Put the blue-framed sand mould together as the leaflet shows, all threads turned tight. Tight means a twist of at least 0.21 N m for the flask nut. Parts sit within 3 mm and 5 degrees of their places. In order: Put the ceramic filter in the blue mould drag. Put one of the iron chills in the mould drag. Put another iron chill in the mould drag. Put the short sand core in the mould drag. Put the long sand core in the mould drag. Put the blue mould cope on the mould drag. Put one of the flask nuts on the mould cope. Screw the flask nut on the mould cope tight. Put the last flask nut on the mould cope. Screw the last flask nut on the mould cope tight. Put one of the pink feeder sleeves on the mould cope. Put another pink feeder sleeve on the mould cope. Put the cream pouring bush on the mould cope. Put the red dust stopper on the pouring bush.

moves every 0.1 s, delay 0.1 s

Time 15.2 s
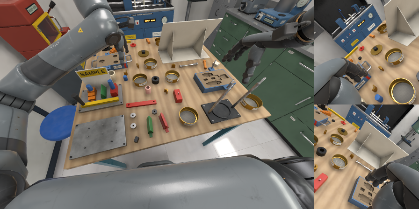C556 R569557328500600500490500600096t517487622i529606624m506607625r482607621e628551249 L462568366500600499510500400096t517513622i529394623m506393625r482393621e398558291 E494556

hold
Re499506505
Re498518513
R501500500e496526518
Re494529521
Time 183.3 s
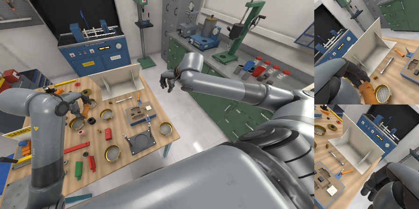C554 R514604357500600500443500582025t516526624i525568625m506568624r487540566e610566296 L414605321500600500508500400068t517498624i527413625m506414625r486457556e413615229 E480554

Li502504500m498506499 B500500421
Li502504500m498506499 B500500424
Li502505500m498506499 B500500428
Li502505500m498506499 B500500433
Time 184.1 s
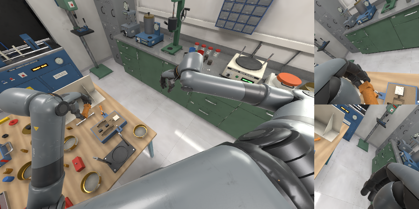C554 R514604357500600500443500582025t516526624i525568625m506568624r487540566e610566296 L414604321500600500508500400068t517497624i527413625m506413625r486457556e413615229 E480554

L499500499i502505499m498507499 B500500464
Li502504500m498506499 B500500471
R499499499 Li502504500m498506499 B500500479
Li502504501m498506500 B500500486
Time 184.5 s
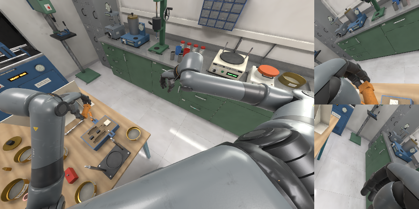C554 R514604357500600500443500582025t516526624i525568625m506568624r487540566e609566297 L414605321500600500508500400068t517498624i527413624m506414625r486457556e413615229 E480554

R498500500 L498500499i502505500m498506499
Li502505500m498506499
R499500500 Li502505500m498507499
Li502504500m498506499
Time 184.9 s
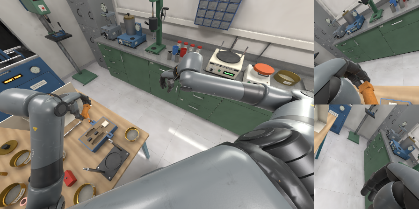C554 R514604357500600500443500582025t516526624i525568625m506568624r487540566e609566297 L413605321500600500508500400068t517498624i527413625m506414625r486457556e413615229 E480554

L501499500i502504500m498506499
Li502505500m498506499
Li502505501m498506500
Li502505501m498506500
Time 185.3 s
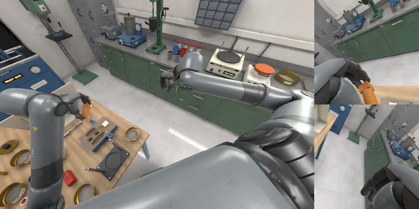C554 R514604357500600500443500582025t516526624i525568625m506568624r487540566e609566297 L414604321500600500508500400068t517498624i527413625m506414625r486457556e413615229 E480554

Li502505500m498506499
Li502505500m498507499
Li502504500m498506500
R500503500e500503500 L500503500i502504500m498506500e500503500
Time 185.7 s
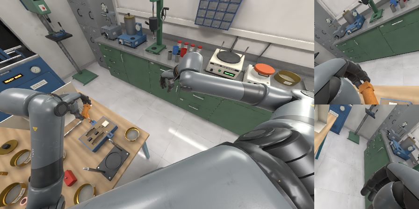C554 R514604357500600500443500582025t516526624i525568625m506568624r487540566e609566297 L414604321500600500508500400068t517498624i527413625m506414625r486457556e413615229 E480554

R500510500e500510500 L500509500i502505500m498506499e500510500
R500517500e500517500 L500517500i502505500m498507499e500517500
R500523500e500522499 L500523500i502505500m498506499e501521498
R500525500e500523499 L500525500i502504500m498506499e501522497
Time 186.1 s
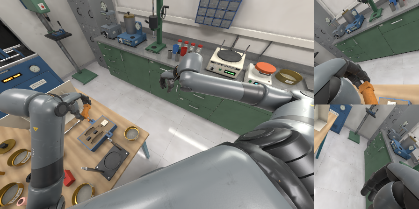C554 R514605357500600500443500582025t516526624i525568625m506568624r487540566e609567297 L413605321500600500508500400068t517498624i527413625m506414625r486457556e414615229 E480554

R500523500e500522500 L500523500i502504500m498506499e500521498
R500522500e500521500 L500522499i502504500m498506499e500521499
R500521499e500521500 L500521499i502505500m498506499e500521500
R500520499e500520500 L500520500i502505500m498506499e500521501
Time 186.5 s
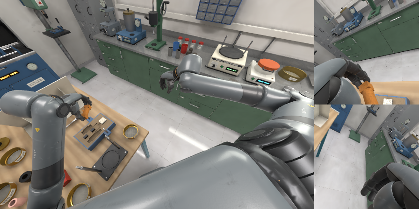C554 R514606357500600500443500582025t516526624i525568625m506568624r487540566e609567297 L413606321500600500508500400068t517498624i527413625m506414625r486457556e414615228 E480554

R500519500e500520500 L500519500i502505500m498506499e500520501
R500518500e500520500 L500518500i502504500m498506499e500520501
R500514500e500518501 L500514500i502504500m498506499e498519504
R500507500 Li502504500m498506499e498511504
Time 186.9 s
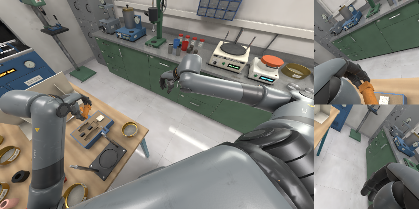C554 R514605357500600500443500582025t516526624i525568625m506568624r487540566e609566297 L413605321500600500508500400068t517498624i527413625m506414624r486457556e414615229 E480554

Li502505500m498506499
Li502505500m498506499
Li502505500m498506500
Li502504500m498506500
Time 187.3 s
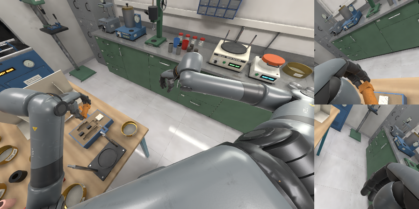C553 R514604357500600500443500582025t516526624i525568625m506568624r487540566e609566297 L413604321500600500508500400068t517498624i527413625m506414624r486457556e413614229 E480554

Li502504500m498506499 E502500
Li502505500m498506499 E516498
Li502505500m498506499 E543492
Li502505500m498506499 E577485
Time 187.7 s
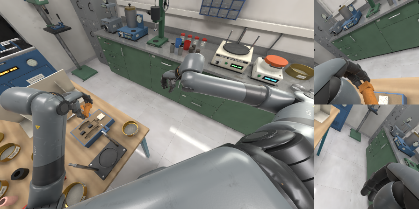C553 R518605356500600500446500584025t516526624i525568625m506568624r487540566e611566293 L417605324500600500505500400068t517498624i527413625m506414625r486457556e413615232 E482553

Li502504500m498506499 E606480
Li502504501m498506500 E624476
Li502504501m498506500 E627476
Li502505500m498506499 E614478
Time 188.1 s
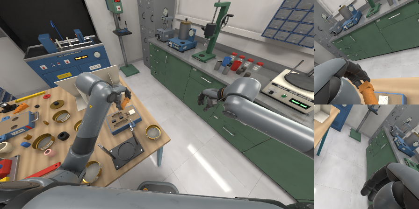C548 R577606330500600500495500600025t516526624i525568625m506568624r487540566e627568229 L473606352500600500455500411068t517497624i527413625m506413625r486457556e425616274 E512548

L500500499i502505499m498507499 E585484
Li502505500m498507500 E550491
Li502504500m498506499
Li502504500m498506499
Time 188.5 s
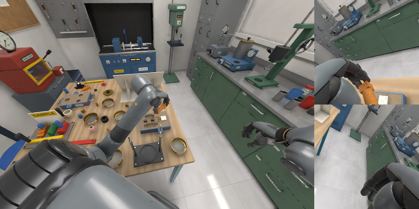C544 R602608303500600500524500597025t516526624i525568625m506568624r487540566e621569192 L509607354500600500431500428068t517498624i527413625m506414625r486457556e440618293 E529544

Li502505500m498506499
Li502505500m498506499
Li502505500m498506499
Li502505500m498506499
L499502502500501500500i502505500m498506499
L495508506500504500500i502504501m498506500
